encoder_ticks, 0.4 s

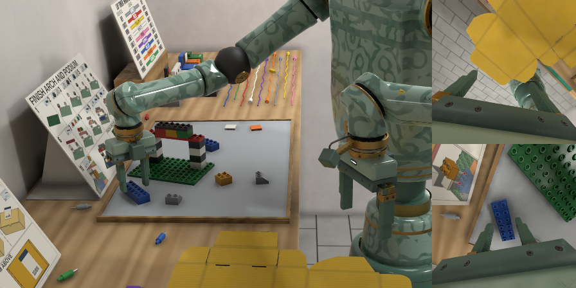R joints 54 15 -32 47 66 -107 125, 584 -264 45, 1 0 -100, -98 -18 -1, 48. L joints 44 75 -54 133 105 -106 88, 318 320 168, 0 0 -100, -1 -100 0, 110. Torso joints 387. Base. Camera 905 1207 736, -32 -87 -37, -93 36 -6
2660,2215,1688,2586,2802,833,3472,48,2544,2904,1432,3565,3245,839,3045,110,387,0,0,2048

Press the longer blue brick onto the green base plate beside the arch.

2661,2207,1681,2552,2783,875,3445,48,2544,2904,1432,3565,3245,839,3045,110,387,0,0,2048
